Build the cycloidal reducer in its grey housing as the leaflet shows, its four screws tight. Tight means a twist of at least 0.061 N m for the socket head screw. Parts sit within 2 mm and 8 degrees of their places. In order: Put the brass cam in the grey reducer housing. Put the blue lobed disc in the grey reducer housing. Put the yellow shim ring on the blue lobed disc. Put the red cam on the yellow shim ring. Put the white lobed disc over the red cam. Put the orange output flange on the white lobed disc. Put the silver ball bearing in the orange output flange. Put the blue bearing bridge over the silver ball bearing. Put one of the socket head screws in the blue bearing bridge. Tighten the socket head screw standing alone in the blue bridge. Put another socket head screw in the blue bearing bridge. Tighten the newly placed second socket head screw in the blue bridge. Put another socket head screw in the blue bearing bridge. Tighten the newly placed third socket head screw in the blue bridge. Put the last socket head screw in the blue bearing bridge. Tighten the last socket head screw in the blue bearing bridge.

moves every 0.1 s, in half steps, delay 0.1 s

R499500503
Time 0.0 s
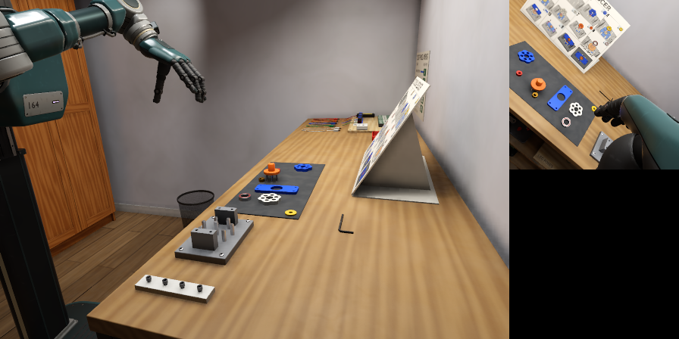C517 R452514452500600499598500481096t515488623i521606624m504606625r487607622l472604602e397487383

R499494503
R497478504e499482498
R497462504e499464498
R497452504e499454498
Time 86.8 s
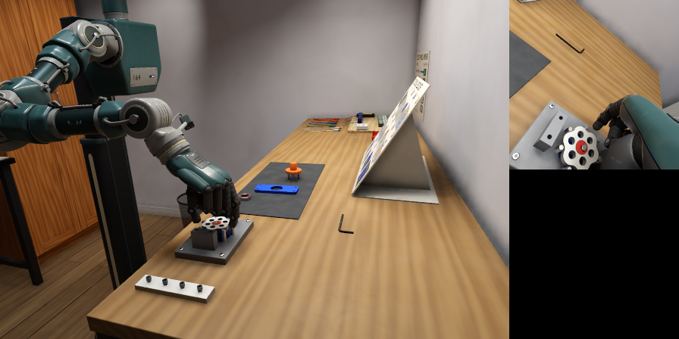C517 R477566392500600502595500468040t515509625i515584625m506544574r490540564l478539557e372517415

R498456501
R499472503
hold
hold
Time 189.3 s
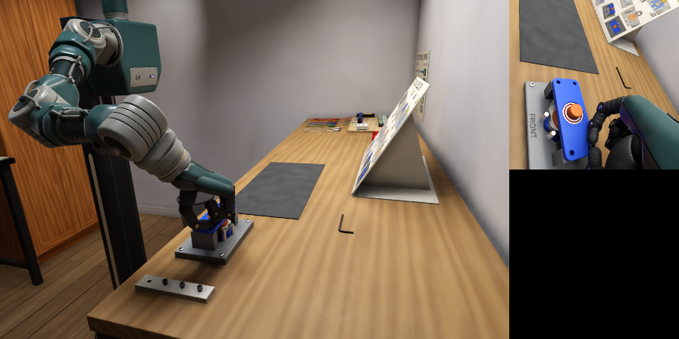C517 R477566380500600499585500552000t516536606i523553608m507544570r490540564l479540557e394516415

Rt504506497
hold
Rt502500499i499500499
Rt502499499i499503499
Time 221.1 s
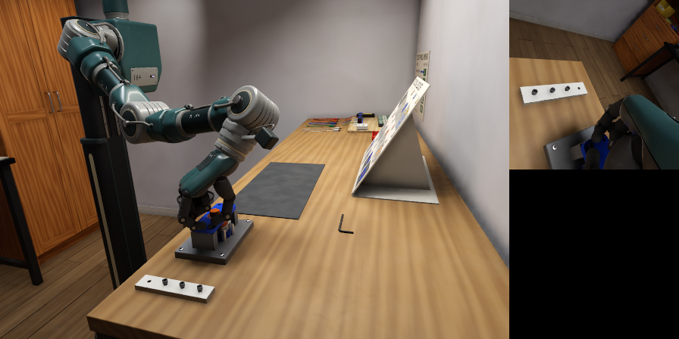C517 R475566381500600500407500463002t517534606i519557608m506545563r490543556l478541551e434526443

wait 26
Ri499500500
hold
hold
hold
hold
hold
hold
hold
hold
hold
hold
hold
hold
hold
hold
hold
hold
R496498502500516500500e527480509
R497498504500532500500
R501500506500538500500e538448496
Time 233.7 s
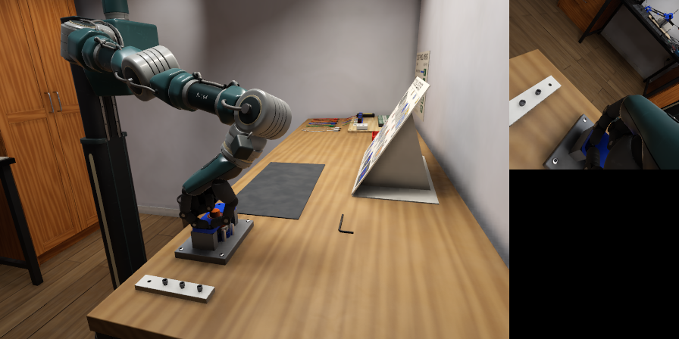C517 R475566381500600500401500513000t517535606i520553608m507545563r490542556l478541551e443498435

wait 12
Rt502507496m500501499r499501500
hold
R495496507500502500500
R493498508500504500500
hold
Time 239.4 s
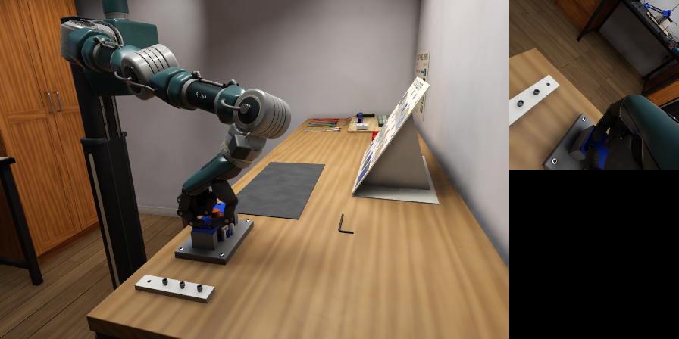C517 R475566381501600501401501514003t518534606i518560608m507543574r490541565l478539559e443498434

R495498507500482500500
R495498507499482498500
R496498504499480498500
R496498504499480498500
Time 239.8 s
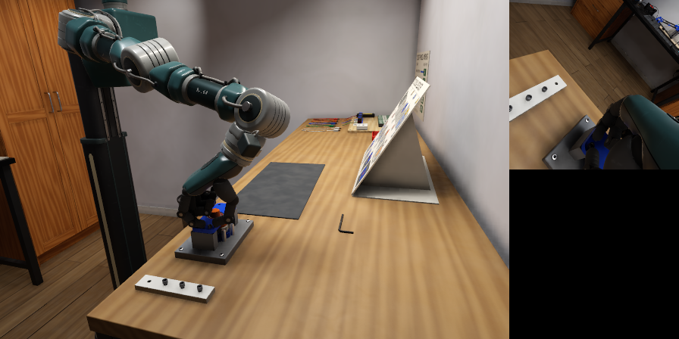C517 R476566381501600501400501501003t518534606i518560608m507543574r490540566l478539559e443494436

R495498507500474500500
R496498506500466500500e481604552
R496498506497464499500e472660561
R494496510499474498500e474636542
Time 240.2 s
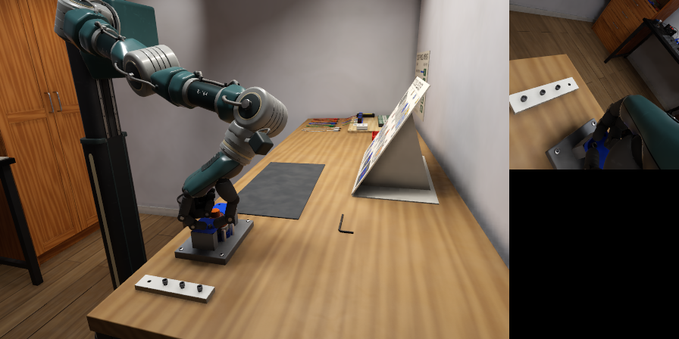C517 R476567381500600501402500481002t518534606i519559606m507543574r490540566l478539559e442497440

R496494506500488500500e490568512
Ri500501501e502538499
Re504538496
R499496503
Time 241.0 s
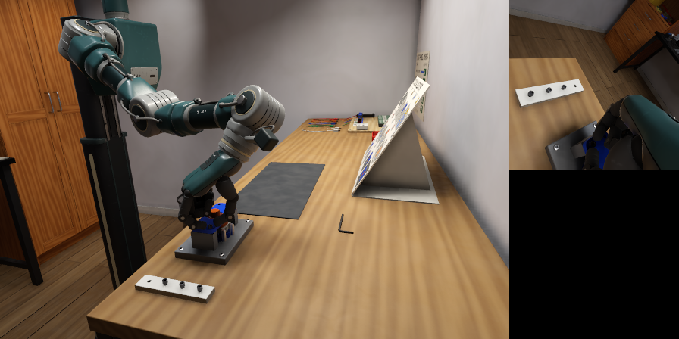C517 R476566381500600501404501472003t518534606i518560608m507543574r490540566l478539559e439521445

hold
Rt500502500i501497500
R497498504t500504500i501495500
Ri501495500
Rt500503500i500499500
Rt500498500i500499499
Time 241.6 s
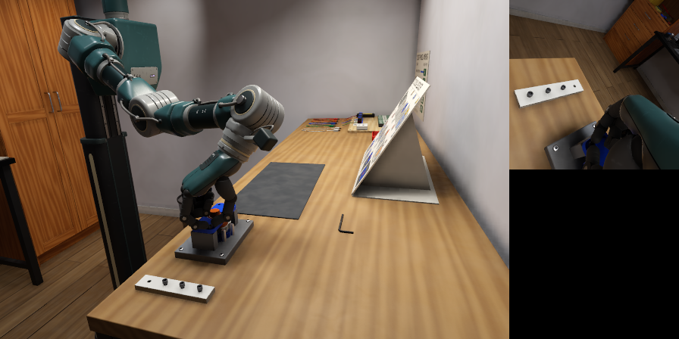C517 R476566381500600501404501473000t518537607i519556609m507543574r490540566l478539559e439521445

R499500503t500501498i500496497r500500499l501500499
Rm500500497r500500497l501500498
R499500503t500503498i501495498l501500497
Ri501495498m500500497r500500497
R499502503t500504499i501494498m500500497r500500497l500500498
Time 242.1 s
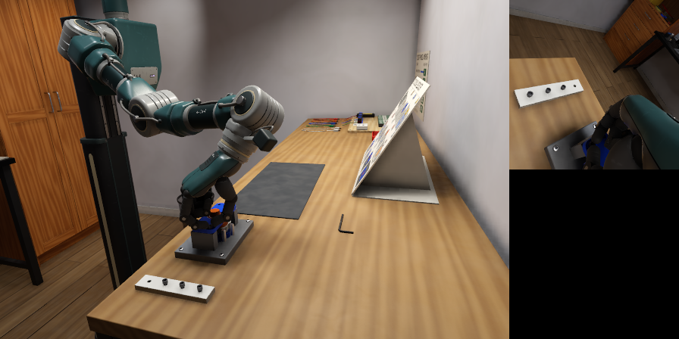C517 R476566381500600501404501473000t518537605i519556608m507543571r490540563l479539557e439521445

Ri501493497m500500497l500500498
Rt501505498m500500497r500500497l501501498
R497502504m500500497l501501498
Rm500500497r500501497l500501498
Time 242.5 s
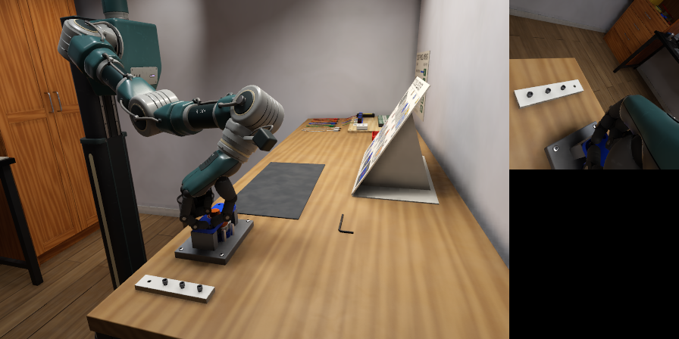C517 R476566381500600501404501473000t517537605i519555608m507544568r490540560l479540555e439521445

Rm500500497l500500498
hold
Rm500501498r500501499l500501499
hold
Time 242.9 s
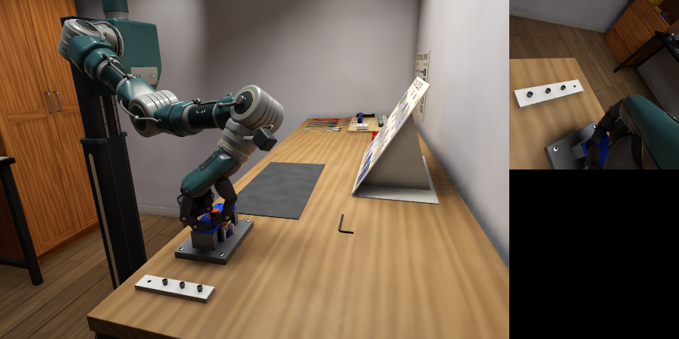C517 R476566381500600501404501473000t518537605i519555608m507544563r490541557l478541552e439521445

hold
Rr500501499l500500499
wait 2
R500502504500506500500
R498502505500518500500
R498502505500526500500
R498500505500530500500
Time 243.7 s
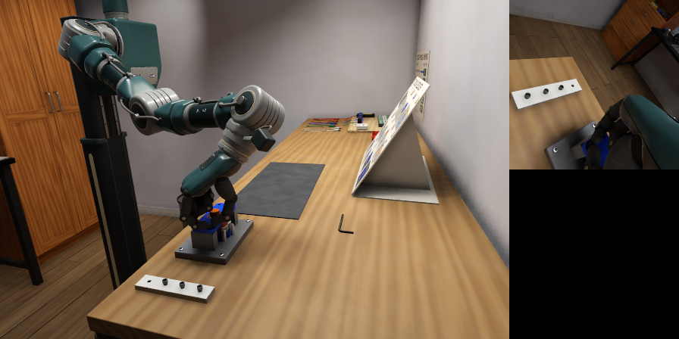C517 R476566381501600500402501479000t517537605i519555608m507545563r490542556l478541551e440519445

R498502505500532500500
R498502505500526500500
R498502505502514499500
hold
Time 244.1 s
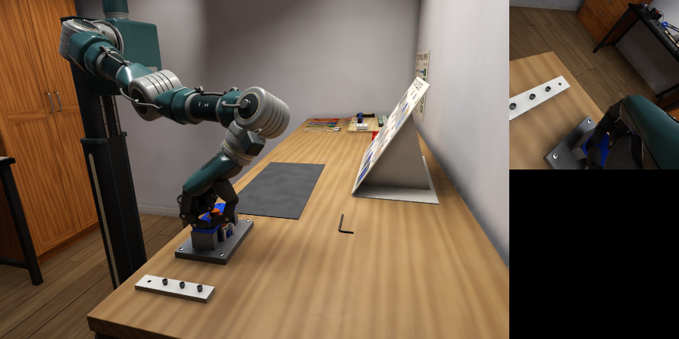C517 R476566381501600500400501500000t517537605i519555608m507545563r490542556l478541551e443510440

R498502505500500500500
hold
hold
R497498504t501503499i501496498
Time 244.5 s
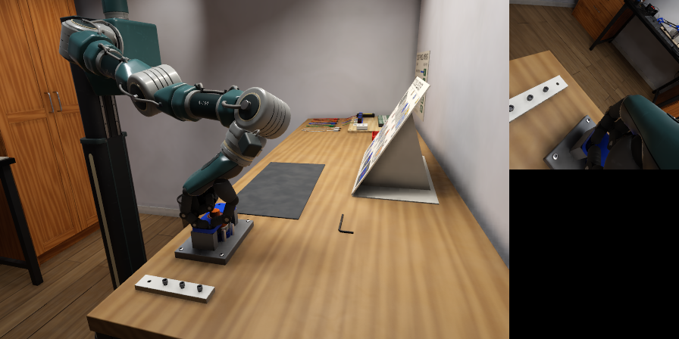C517 R476566381501600500400501502000t517537605i519555608m507545563r490542556l478541551e443508440

Rt500501500i500499500
Rt500499500i500501500
Rt500498500i500502500
Rt500497501i500502500
Rt500498500
Rt500500499i499502500
Rt500501500
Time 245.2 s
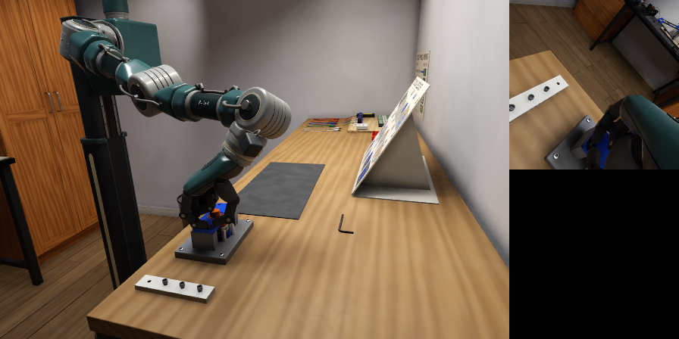C517 R476566381501600500400501502001t517535605i518558608m507545563r490542556l478541551e443508440

Rt500501500
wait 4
R494498505
R492498506
hold
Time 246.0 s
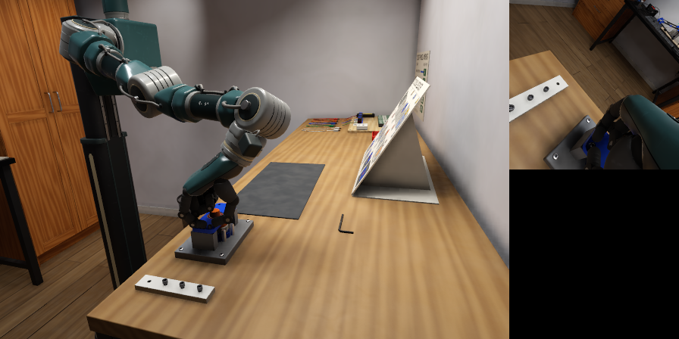C517 R476566381501600500400501502001t517536605i518558608m507545563r490542556l478541551e443508440

hold
hold
R496496504
Ri500500501
hold
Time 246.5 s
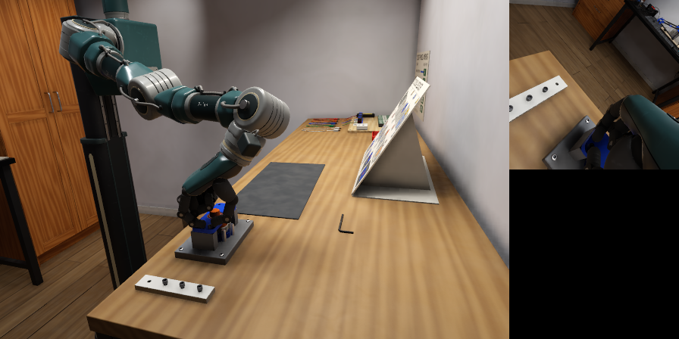C517 R475566381501600500400501502001t517536605i518558608m507545563r490542556l478541551e443510440

Ri500499500
hold
R497498504500496500500
R497498504500484500500
R497498504499474498500
R499498503499468498500i500502500m500499504r500500503l500499503
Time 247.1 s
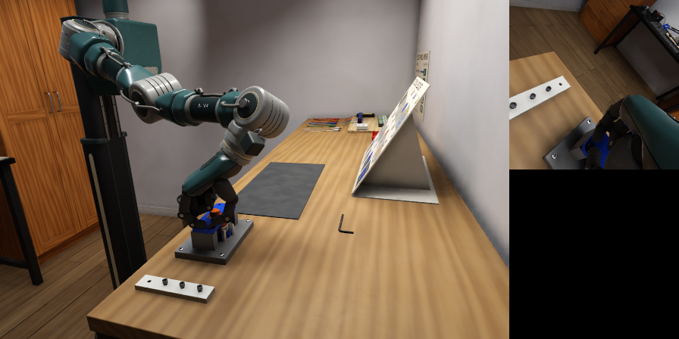C517 R475566381501600501400501494000t517536605i518558608m507545563r490542556l478541551e442512441

R499498503500466500500t501499501m500499506
R499498503498464501500m500500506r500499503
R499500503498460501500m499500506r500497504l501499505
R499498503500458500500m499500505r500498504
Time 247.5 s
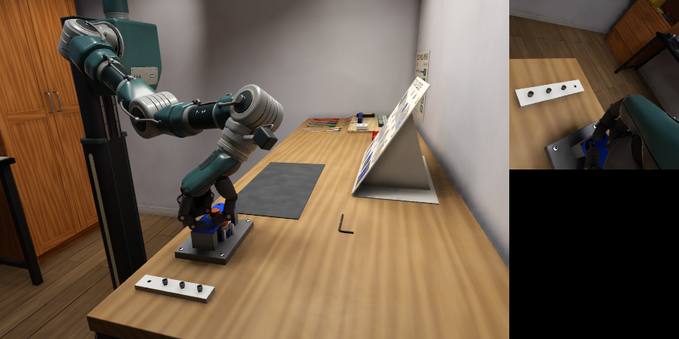C517 R476566381501600500405501468002t518535606i518560608m507544569r490541560l478540554e439522446

R498498501500458500500t500499500m500500502r500499503l500500503
R498498501499456498500m500500502r500500502l500500502
R499500503499460498500r500500502
R499498503500476500500r500500502
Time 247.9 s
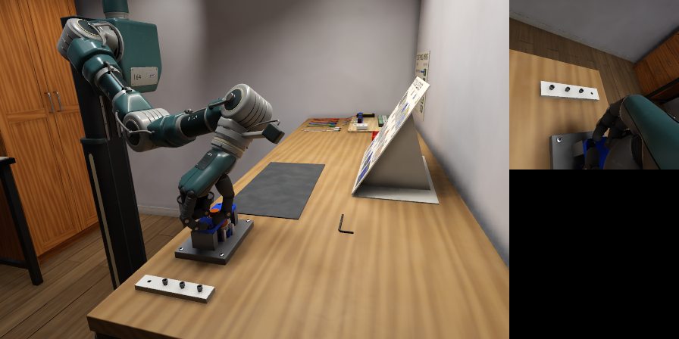C517 R476566381501600501421501439002t518534606i518560608m506543573r490540564l478540558e433531449

R501498502500492500500
Rl501500501
hold
R498498501
hold
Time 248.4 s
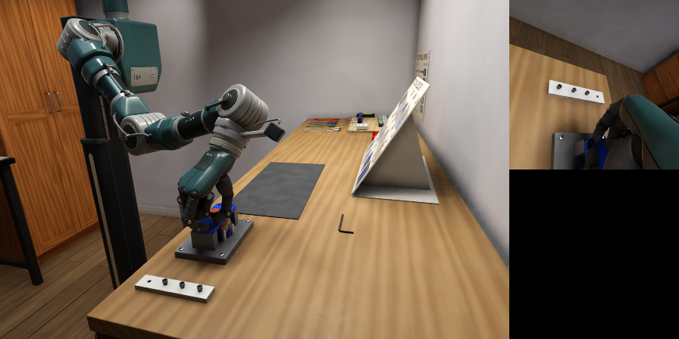C517 R476566381500600501425501434003t518534606i518560608m506543574r490540566l479539560e430533449

hold
hold
Rt500504501i500495500
hold
Rt500504500i501494500
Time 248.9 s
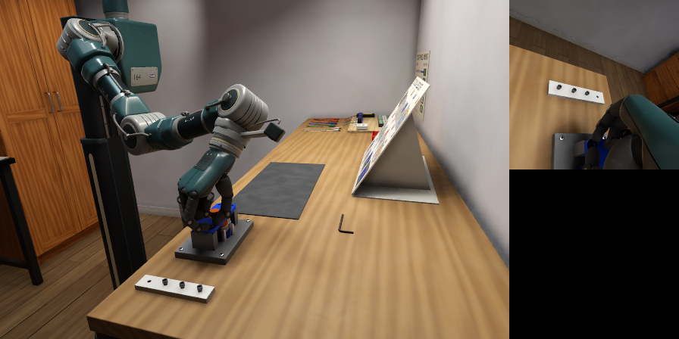C517 R476566381500600501425501434000t518536607i518558609m506543574r490540566l479539560e431533449

Ri500500499
Rt500498499i500498498
Rt500500498i501495497m500500499r500501499l500500499
R499500503t501503497i502492496m500500497r500500497l500500497
R499502503t501505497i502492496m500500497
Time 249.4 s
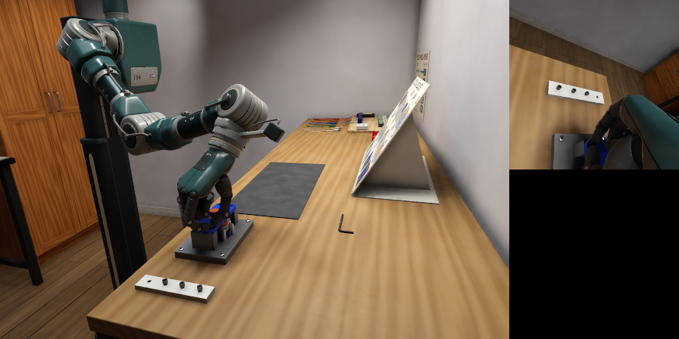C517 R476566381500600501425501434000t518537606i518557608m506543574r490540565l479539560e430533449

Ri501492496m500500497r500500497l501500497
Rm500500497r500500497
R499504503m500500497r500500497l501500498
Rm500500497r500500497l500500498
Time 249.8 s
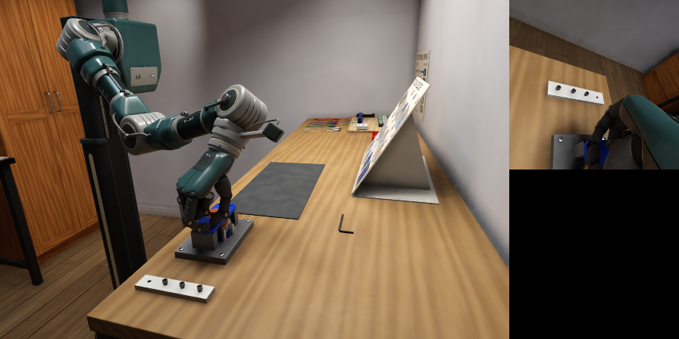C517 R476566381501600501425501434000t518538605i519556608m506543569r491540561l479540556e430533449

R500502504m500500497l500500498
R500502504
Rm500500497r499501498l500501498
R497502504
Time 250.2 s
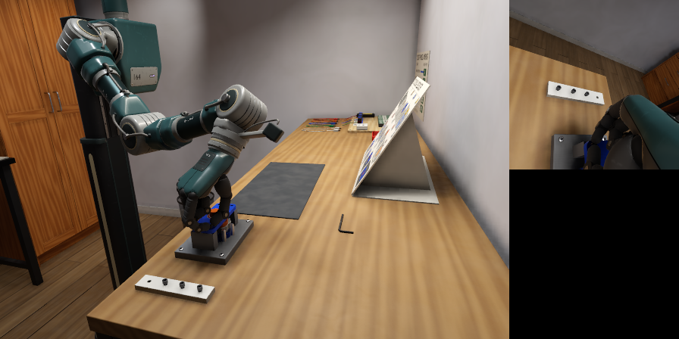C517 R476566381501600501425501434000t517537605i519556608m506544566r491540559l479540553e430533449

hold
Rm500501499r500502499l500501499
hold
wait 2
R500502504500510500500
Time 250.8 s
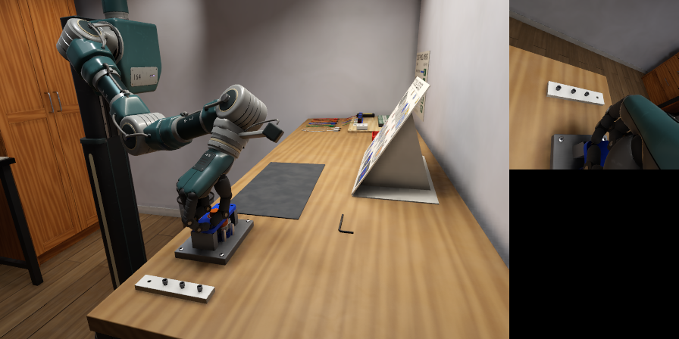C517 R476566381501600501425501434000t518537605i519556608m506544563r490542556l478542551e430533449

R497502504500528500500
R497502504501542502500
R497502504501548502500
R498502505500546500500
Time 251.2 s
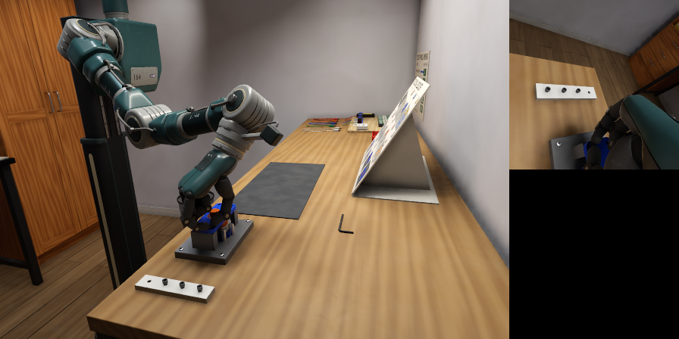C517 R476566381501600501412501452000t517537605i519555608m506544563r490542556l478542551e434529448

R498502505500540500500
R497502504501534502500
R497502504501532502500
R496502506500532500500
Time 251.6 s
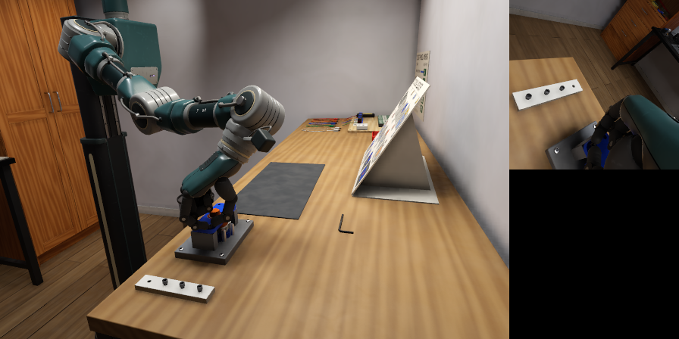C517 R476566381501600501402501479000t517537605i519555608m506544563r490542556l478542551e440519445

R496502506500532500500
R496500504500530500500
R496500504500518500500
hold
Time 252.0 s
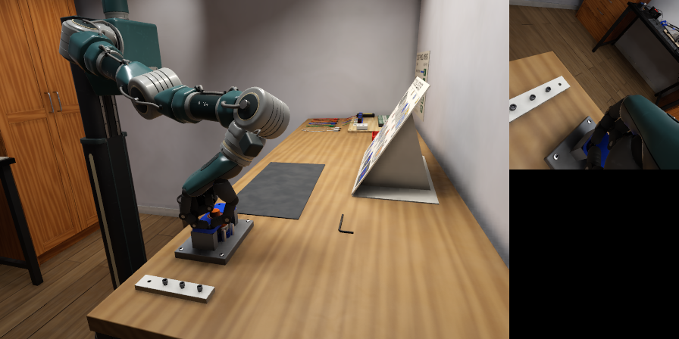C517 R476566381501600500400501501000t517537605i519555608m506544563r490542556l478542551e443509440

hold
R497498504t502505499i501495498r500501499
Rt500502499i500498499r500501500
R496498504t500499500i500501500r500499500
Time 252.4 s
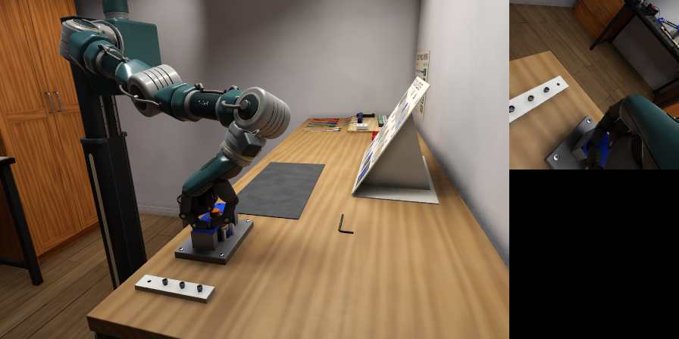C517 R476566381501600500400501502000t517537605i519555608m506544563r490543556l478542551e443508439

Rt500498500r500499500
Rt500497500i500502500
Ri500502500
Rt500499500
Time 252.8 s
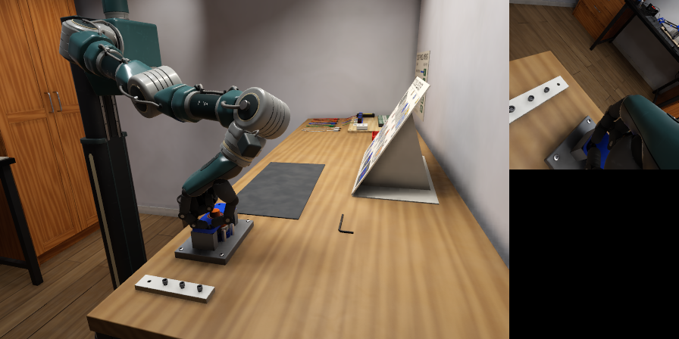C517 R476566381501600500400501502001t517534605i519556608m506544563r490542556l478542551e443508440

Rt500501500
hold
Rt500501500
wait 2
R497498504500494500500
R497498504500482500500
R497498504500472500500i499501500m500500501r500500501l500500501
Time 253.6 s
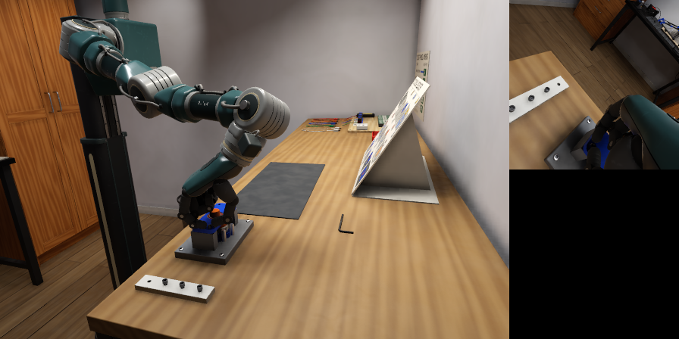C517 R476566381501600501400501500001t517535605i519557608m506544563r490542556l478542551e443509440

R497498504499470498500i499502500m500499502r500500502
R497498504499470498500i499502500m500499503l500500501
R497498504500466500500t501499501i500501500m500499506r500499502l501498503
R497498504498460501500i500501500l501498503
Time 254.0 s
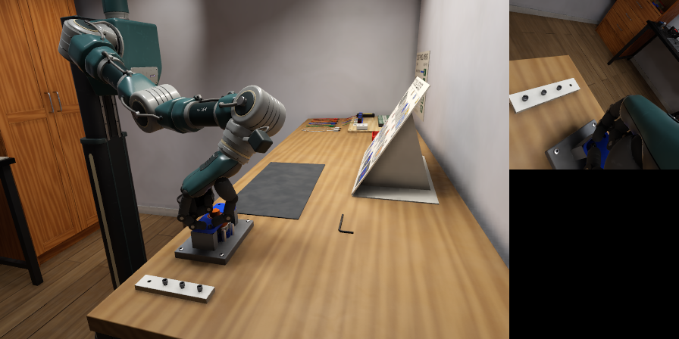C517 R476566381501600501402501478001t517535605i518559608m506544565r490542558l478542552e440519445

R497500504498458501500m500500502r500500502l500500503
R499500503500458500500m500500502r499501504l500500503
R501498502499458498500m500500502r499501504l500500503
R498498501499458498500m500500502
